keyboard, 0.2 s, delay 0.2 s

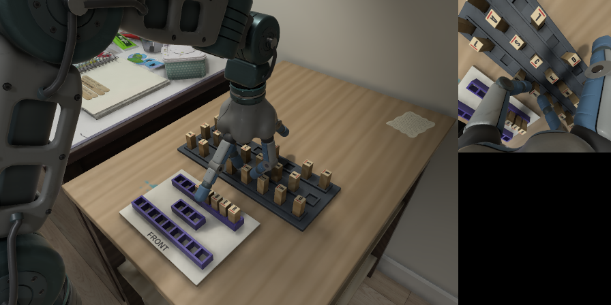R 24 445 479, 0 100 0, 73 0 -68, 22, tips 0 -21 158, 124 0 138, 0 21 157, -124 0 139. Base. Camera 499, -2 65 76, 100 3 0

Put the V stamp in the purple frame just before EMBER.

> x22 thumb 0 5 0 middle 0 -3 0
